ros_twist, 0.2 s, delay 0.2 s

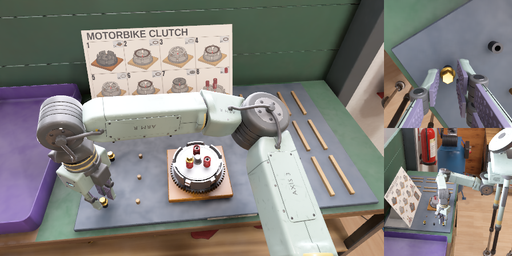R 538 363 52, 0 0 -100, 87 -49 0, 22. Camera 225 178 590, 69 -7 -72, -10 -100 0

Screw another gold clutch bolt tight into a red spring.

twist: {linear: {x: 0.000, y: 0.000, z: 0.000}, angular: {x: 0.00, y: 0.00, z: 0.00}}
gripper: {position: 0.009}
